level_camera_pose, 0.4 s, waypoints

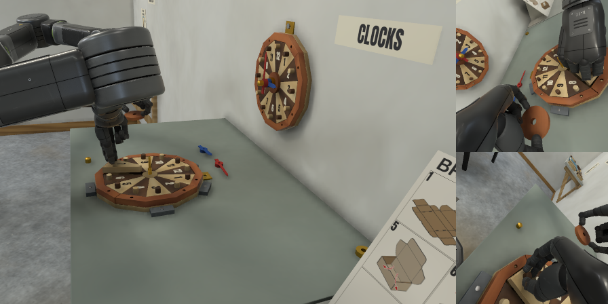R -275 392 852, 13 99 -2, -34 6 94, 5, tips 15 34 124, 23 54 125, 6 54 126, -10 40 63, -21 39 57. L -251 333 1022, 0 100 0, -88 0 48, 30, tips 16 -16 108, 16 -78 109, 7 -45 64, -10 -43 56, -22 -42 51. Base. Camera 455, 2 39 92, 100 -5 0
R431598463513599498466506594005t500500500i500500500m500500500r500500500l500500500 L437583505500600500412500548030t500500500i500500500m500500500r500500500l500500500 B500500500

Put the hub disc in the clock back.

R431595463492600501464496593000t500506498i499498499m500496498r500501497l500501497 L437583505500600500412500548015t500490497i501510497l501500501 B500501500
